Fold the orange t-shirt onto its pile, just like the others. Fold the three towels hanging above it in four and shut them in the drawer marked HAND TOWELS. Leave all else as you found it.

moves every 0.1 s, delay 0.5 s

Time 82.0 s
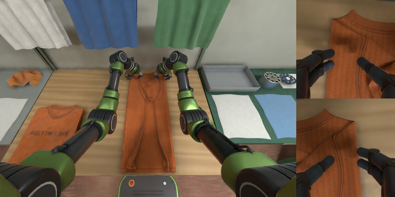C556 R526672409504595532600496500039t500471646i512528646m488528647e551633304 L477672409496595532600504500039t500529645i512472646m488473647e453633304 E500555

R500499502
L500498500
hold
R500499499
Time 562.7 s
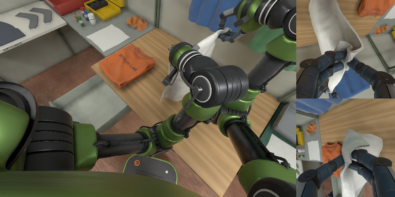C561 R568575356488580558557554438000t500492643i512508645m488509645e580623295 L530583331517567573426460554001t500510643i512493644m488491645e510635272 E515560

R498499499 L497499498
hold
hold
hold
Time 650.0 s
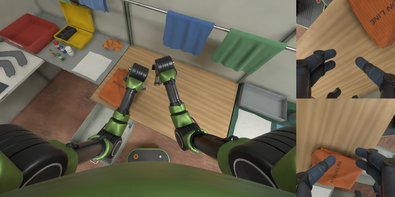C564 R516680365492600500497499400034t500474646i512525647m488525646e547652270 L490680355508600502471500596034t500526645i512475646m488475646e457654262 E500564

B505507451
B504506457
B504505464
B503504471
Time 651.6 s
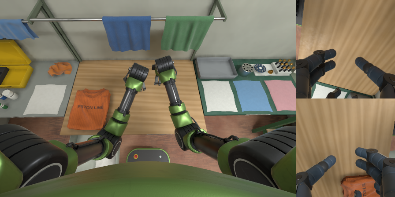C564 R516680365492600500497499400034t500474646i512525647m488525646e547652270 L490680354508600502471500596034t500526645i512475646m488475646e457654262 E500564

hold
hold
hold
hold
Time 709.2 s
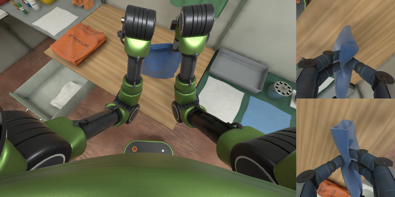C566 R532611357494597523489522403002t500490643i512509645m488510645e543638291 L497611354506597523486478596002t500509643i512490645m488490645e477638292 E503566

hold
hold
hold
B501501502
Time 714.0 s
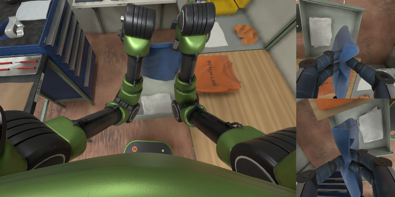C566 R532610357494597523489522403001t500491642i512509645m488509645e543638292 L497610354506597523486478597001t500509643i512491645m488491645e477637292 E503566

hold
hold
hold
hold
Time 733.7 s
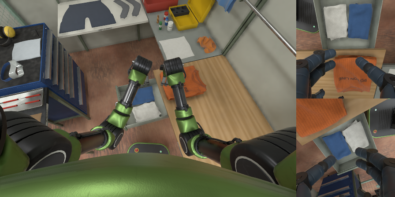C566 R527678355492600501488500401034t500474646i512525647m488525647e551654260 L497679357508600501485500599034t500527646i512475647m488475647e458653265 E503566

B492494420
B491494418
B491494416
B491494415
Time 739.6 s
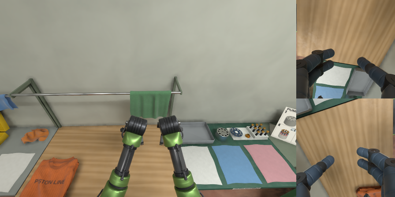C538 R524664361496599510486509401040t500471646i512528647m488528647e546661270 L488664361503599511480490598041t500530646i512472647m488472647e462660270 E500538

R504467518502501499500t500499500i500502500m500501500 L497467517502500501500t500502500i500498500m500498500
R505467518502501499500t500499500i500501500m500501500 L497467518502500501500i500499500m500499500
R505467518502501499500t500498500i500502500m500502500 L497467518502500500500i500498500m500499500
R505467519502501500500i500501500 L496466519502501500500i500499500m500499500
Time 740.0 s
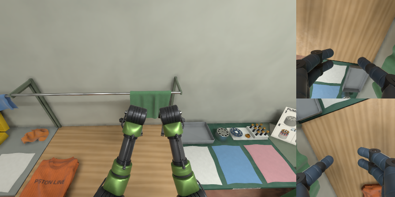C538 R525652367499599514484513402043t500469646i512529647m488529647e543656279 L486652367501599514481486597043t500531646i512471647m488471647e464655279 E500538

R505466520502500500500i500501500 L496465519502501500500t500501500i500499500
R505464521502500500500i500501500 L496463520502500500500i500499500m500499500
R505462522t500499500m500501500 L496463522502500500500t500502500m500498500
R505462523502500500500i500501500 L496463523502500500500i500499500
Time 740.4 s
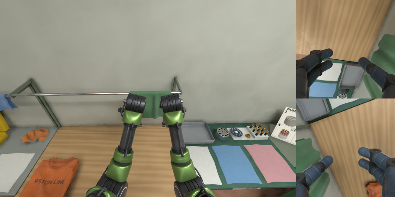C539 R527640374500599516482516403045t500468646i512531647m488531647e541650288 L485640373500599516481484597046t500532646i512469647m488469647e467649288 E500538

R505464524t500498500i500502500m500502500 L496464524502500500500i500498500
R505467524502500500500t500499500 L496467525
R505470525t500499500 L496470525t500501500m500499500
R504476525t500499500 L497476526501500500500
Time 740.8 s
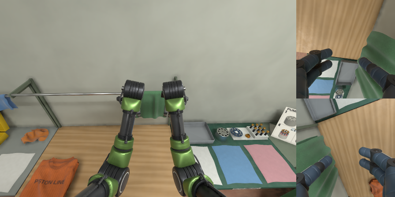C539 R529628382500598518482518403048t500467646i512532647m488532647e540642298 L484628381500598518481482597047t500533646i512468647m488468647e468641297 E500538

R502483526i500501500m500501500 L498482526t500502500i500499500m500498500
R501490527t500499500 L499490527t500501500
R500495527t500498500i500502500m500502500 L499495527t500502500i500498500
R500499527500500500500 L499499527500500500500t500501500m500499500
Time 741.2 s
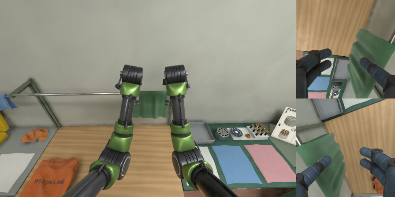C539 R530617389500598520482519404050t500466646i512533647m488533647e540632307 L482617389500598519481481596050t500534646i512467647m488467647e469631306 E500538

R500501527499500500500 L499501527499500500500t500501500m500499500
R500503526498500500500i500501500 L500502526498500500500t500501500
R500503523498500500500t500499500i500501500m500501500 L500504523498500500500i500499500m500498500
R500504520498500500500 L500505520498500500500t500501500
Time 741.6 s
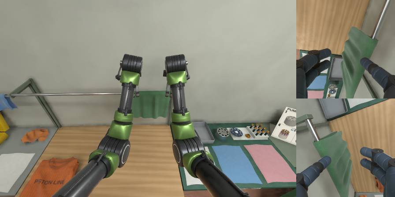C539 R531610401500598520482520404052t500465645i512534647m488534647e540623314 L481610400499598520481481596052t500536645i512466647m488466647e469621313 E500538

R499504517498500500500t500498500i500502500m500502500 L499505517498500499500t500502500i500498500
R499505513t500499500 L499504513
R499503510499500500500t500499500m500502500 L499504510499500500500i500498500m500499500
R500503506t500499500 L500502506
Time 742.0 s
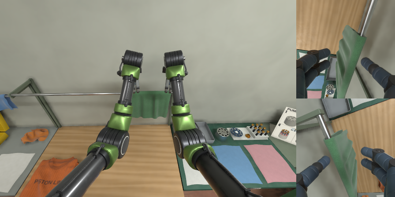C539 R531611411500598518482517403055t500463645i512535647m488535647e541616318 L481611410499598517481483597054t500537645i512465647m488465647e468614317 E500538

R500501504i500501500 L500501504m500499500
L500500501500500500500
hold
hold
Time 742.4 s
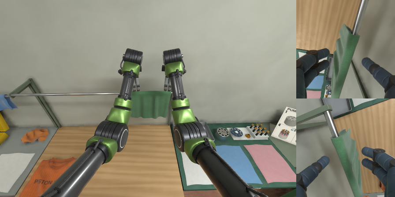C539 R531613417500599515482514403057t500462645i512537647m488537647e541610321 L481613416500599515481486597057t500538645i512463647m488464647e468608320 E500538

hold
hold
hold
R500499498 L500499497
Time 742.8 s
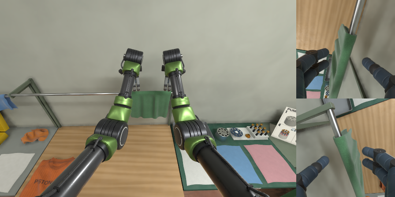C539 R531614419500599514482514403059t500461645i512537646m488537647e541608322 L481614418499599514481486597058t500538645i512463647m488463647e468606321 E500538

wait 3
R500500498 L500500498
R499501499t500501500i500499500m500499500 L499501499t500499500i500501500m500501500
R499503500t500504500i500497500m500497500 L499504500
R498506501t500502500i500498500m500498500 L498506502
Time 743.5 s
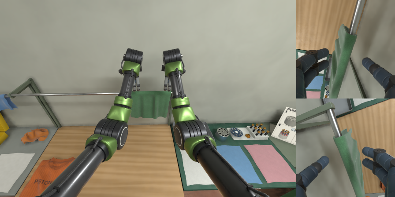C539 R531614419500599514482514403059t500461645i512537646m488537647e541608322 L481614418500599514481486597058t500538645i512463647m488463647e468606321 E500538

R498508502t500503500i500497500m500497500 L498509502t500496500i500503500m500503500
R497510503 L498510503t500497500i500503500
R498511503499500500500t500504500i500498500m500497500 L498511502t500497500
R498512503t500502500i500498500 L498512502t500498500i500503500m500503500
R499511502t500503500i500497500m500497500 L498512502t500497500
R499512501t500501500 L499512501i500503500m500503500
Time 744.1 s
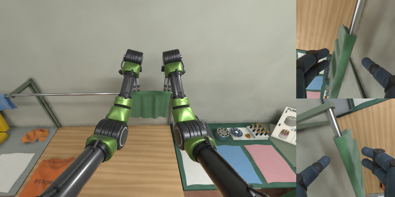C539 R531615419500599514482514403055t500464645i512536646m488536647e541608321 L481615419500599514481486597057t500538645i512463647m488463647e467606321 E500538

R499512501t500503500m500498500 L499512501t500497500
R500512501t500502500i500497500m500498500 L499513500i500503500m500503500
R500512501t500503500m500497500 L499512500t500497499
R500513500i500497500 L500512500t500498500i500503500m500503500
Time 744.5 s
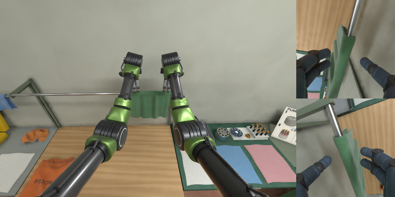C539 R530619421500599513482513403050t500466646i512534647m488533647e541608321 L480619420500599514481486597051t500535646i512466647m488466647e467607320 E500538

R500512500t500503499m500497499 L500511500t500497499
R500510499t500502500i500497500m500498500 L500510500t500498501i500503500m500503500
R500506499t500503500m500498500 L500506499t500498500
R500503498t500499500i500499500m500501500 L500504498t500501501i500501500m500501500
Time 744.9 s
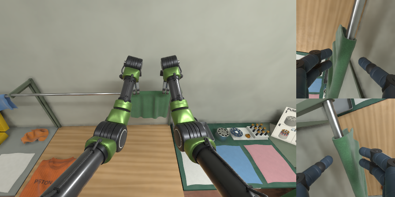C539 R530623422500599513482513402046t500468646i512532647m488531647e541609321 L480623421500599514481486597046t500532646i512468647m488468647e466609320 E500538

R500501498t500499500m500499500 Lt500499500i500501500
Rt500499500 Lt500501500
Lt500499500
Rt500505500i500495500m500495500 Lt500499500i500501500m500501500
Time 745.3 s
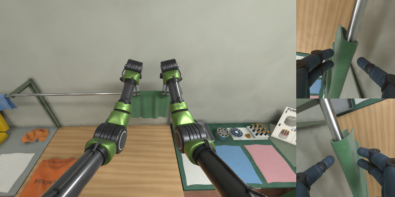C539 R530628423500599513482513402040t500471645i512529647m488528646e541611320 L480628422500599514481486597040t500529645i512471647m488472647e466610319 E500538

Lt500495499i500504499m500503499
Rt500501500i500499500m500499500 Lt500497500i500504500m500503500
Rt500503499i500497499m500497499 Li500502500m500502500
Rt500507498i500495499m500494499 Lt500495499i500504499m500504499
Rt500509497i500493498m500493498 Lt500499500i500501500m500501500
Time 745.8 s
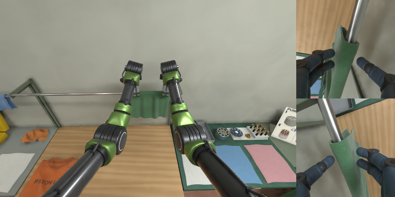C539 R530629423500599513482513403039t500471645i512527647m488527646e541612320 L480630422500599514481486597038t500528646i512473647m488473647e466611319 E500538

Rt500507498 Lt500496499i500503499m500503499
Rt500506499i500496499m500495499 Lt500496501i500504501m500504501
hold
Rt500506499
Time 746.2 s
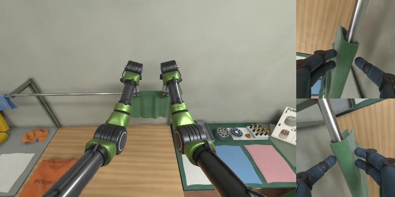C539 R530630423500599513482513403032t500475645i512524646m488524646e541612320 L480630422500599514481486597032t500525645i512476647m488475646e466611319 E500538

Ri500498500m500494499 Lt500498499i500502499m500502499
Rt500507498i500497500 Lt500493498i500505498m500506498
Lt500490497i500507498m500508498
Rm500494498 Lt500490497i500507498m500509498
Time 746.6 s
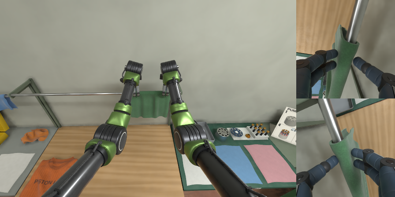C539 R530630423500599513482513402023t500479644i512518645m488521646e541612320 L480630422500599514481486597026t500521645i512479646m488477646e466611319 E500538

Li500507498
hold
hold
hold
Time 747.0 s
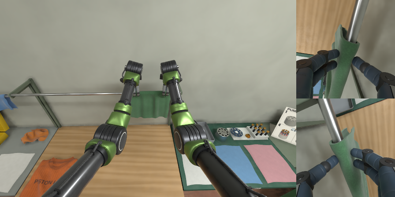C539 R530629423500599513482513402022t500479645i512517645m488521646e541612320 L480630422500599514481486597023t500520646i512481646m488478647e466611319 E500538

hold
hold
hold
hold
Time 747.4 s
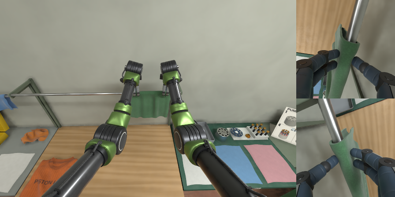C539 R530629423500599513482513402022t500479645i512516645m488520646e541612320 L480630422500599514481486597022t500519646i512482646m488478647e466611319 E500538

Rt500508498i500497499m500493498 L499498498t500490496m500509497
R500498498501500501500 L499498498500500499500i500508497
L499497498
R500497497t500508497 L499496498
R500496497500500500500m500492498 Li500508498
Rt500508497 L500495498
R500497497t500508498
R500497497i500497499 L500495497
L500496497
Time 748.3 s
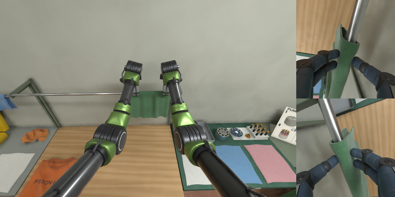C539 R530629423499599514482514403022t500480645i512516645m488520646e541612319 L480630422500599514481487597021t500519645i512482646m488478647e466611319 E500538

R500498498i500497500 L500497498
R500498498t500507498i500498500m500494499 L500498498
Rt500507498
R500499498t500507498i500498500m500495499 L499500499
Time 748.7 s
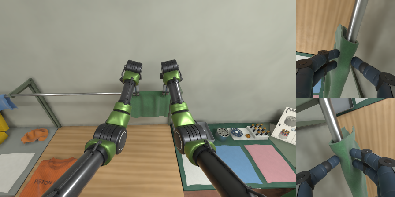C539 R530628423499599514482514402019t500481644i512515645m488519646e541612320 L480629422500599514481487597021t500518645i512481647m488478647e466611319 E500538

R499499498t500507498m500495499 L499500499t500496499m500505499
R499499498i500498500 Lm500505499
R499498498t500506498m500495498 L500499498i500504499
Rt500505499i500498500m500495499 Lm500505499
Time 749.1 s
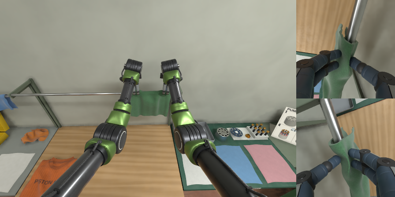C539 R530627423499599514482514403014t500483644i512513645m488516645e541612320 L480627422500599514481486597011t500512643i512485646m488482645e466610319 E500538

R500498498t500505499i500498499 L500499499i500504499
L499498499t500497500i500504499
R500498498t500505499i500497500m500495499
R500498498i500497500 L499498498m500504499
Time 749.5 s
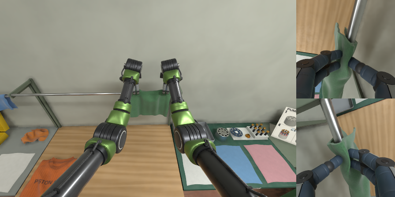C539 R530627423499599514482514403009t500487643i512511645m488514645e541611321 L480627422500599514481486597008t500510642i512486645m488484645e466610320 E500538

R500497498m500494498 L500498498t500496499i500505499m500505499
R500497498t500505498i500496499 L500498498
R500497498m500493498 L500497498
R500497498 Lt500495498i500505498m500504499
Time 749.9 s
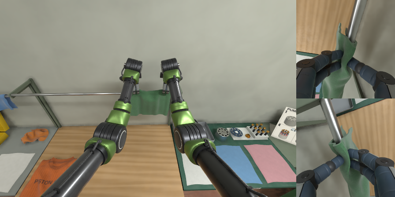C539 R530626423499599514482514403006t500489643i512510644m488513646e541611321 L480626422500599514481487597006t500510642i512487645m488486645e466610320 E500538

R500497498 L500497498m500504499
R500497498t500506498 L500497498i500505498
R500497498
Ri500496499 L500497497m500504499
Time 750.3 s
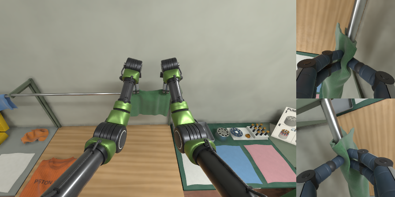C539 R530626422499599514482513402005t500489643i512510645m488512646e541611320 L480626422500599514481487597004t500509643i512488646m488487645e466610320 E500538

R500497498 L500497497
R500497498 L500497497
R500497498 L499497498
R500497498 L499497498i500505498
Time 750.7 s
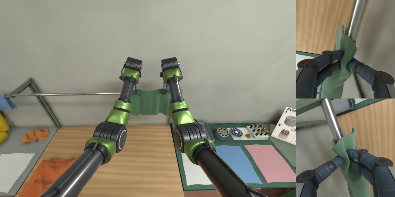C539 R530625422499599514482513402004t500489643i512510645m488510645e541611320 L480625422500599514481487597003t500509643i512489646m488488645e466609320 E500538

R500497498 L499497498
R500497498 L500497498
L500497498
R500498498
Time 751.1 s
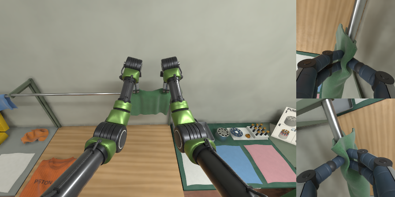C539 R530624422499599514482513403003t500490644i512510645m488510645e541610320 L480625421500599514481487597003t500509643i512489646m488489645e466609319 E500538

hold
hold
hold
hold
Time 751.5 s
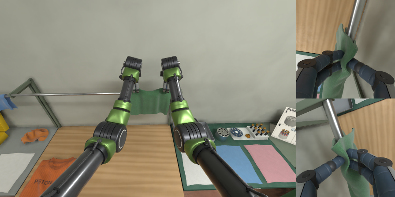C539 R530624422499599514482513403003t500490644i512510645m488510645e541610321 L480624421500599514481486597003t500509643i512489645m488488645e466609320 E500538

hold
hold
hold
R500498498t500508497i500494498m500493498 L500498498t500493498i500506498m500505498
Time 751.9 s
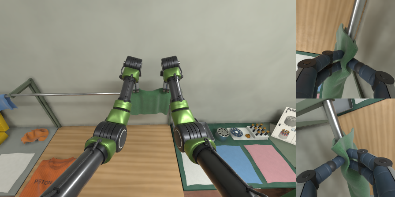C539 R530624422499599514482514403003t500490644i512510645m488510645e541610321 L480624421500599514481487597003t500509643i512489645m488488645e466609320 E500538

R500496497t500511495i500491496m500491496 L500496498t500490496i500509497m500508497
R500494497t500512495m500490496 L500494497t500489495i500510496
R500491497501500500500i500491496 L500492497m500509497
R500489497 L500489497501500500500i500510496
R500486496 L500486496
R500483495502499499500 L499483495502500501500
R499480494 L499481495t500489495
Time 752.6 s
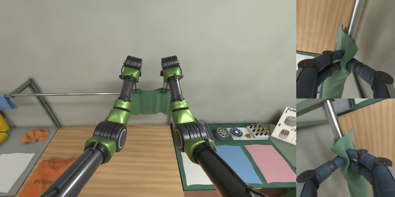C539 R530623422499599514482513403003t500490644i512509645m488510646e541610321 L480623421500599514481486597002t500508643i512489646m488488645e466609320 E500538

R499478493502499500500 L499479494502500500500
R500476492502500500500 L500477492502500500500
R500475491503500500500 L500475491503500500500
R500474489503500500500 L500474489503500500500
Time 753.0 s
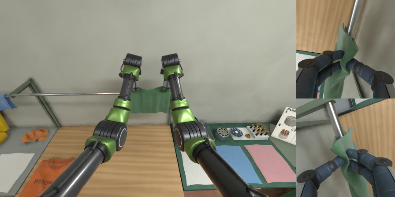C539 R530619421499599515482514403002t500490644i512509645m488510645e541609321 L480619421500599515481486597001t500508643i512490645m488489645e466608320 E500538

R500474488503499500500 L500474488503500500500
R500475487503499499500 L500475487503500500500
R500477486503499499500 L500477487504500501500i500510496
R500479485503500500500 L500478486504500501500
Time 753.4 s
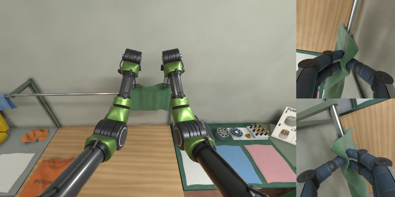C539 R530612420500598518483517403002t500490644i512509645m488510645e541608321 L480612419500599517481483597001t500508643i512490645m488489645e467607320 E500538

R500481484504500500500 L500481485504500500500
R500483483505500500500 L500482483504499500500
R500484481505500500500 L500484481504499500500
R500484479505500500500 L500484479505499500500
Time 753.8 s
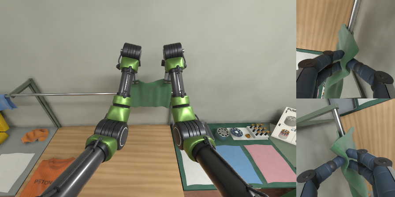C539 R530603416500598522484521404002t500490644i512509645m488510645e540607321 L480603416500598521481479596001t500508643i512490645m488489645e468606320 E500538

R500484476505500500500 L500485477505500500500
R500485474506499500500 L500485476506500500500
R500486473506499500500 L500486474506499500500
R500488472506500500500 L500487473506499500500
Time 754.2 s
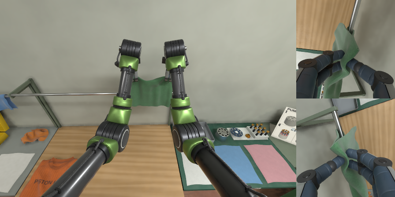C539 R530597411500596527484526405002t500490644i512509645m488509645e539609321 L480597411499596526481474595001t500508643i512490645m488489645e469608319 E500538

R500489472505500500500 L500489472505499500500
R500490472505500500500 L500490472505500500500
R500492472504500500500 L500492472504500500500
R500494472503501500500 L500493472503500500500
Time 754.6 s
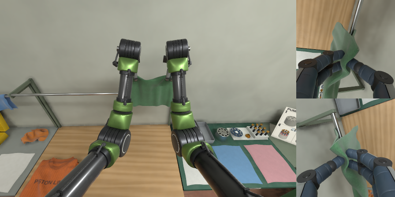C539 R530591403499594534485533407002t500490644i512509645m488509645e539613319 L480591404499594533481467593001t500508643i512490645m488489645e470612317 E500538

R500497472 L500496473502500500500m500509497
R500500472501501499500 L500498473
R501504471 L501503472501500500500
R501508469 L502508469
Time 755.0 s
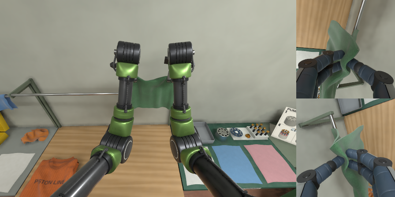C539 R530587394499592540485540409002t500490644i512509645m488509645e537618316 L480588394499592540480461590001t500508643i512490645m488489645e471617315 E500538

R502513468500501500500 L502514468500501500500i500510496
R503516468500502500500 L502518467500501499500
R503519469 L503521469500502499500
R503521471499502499500 L504523472
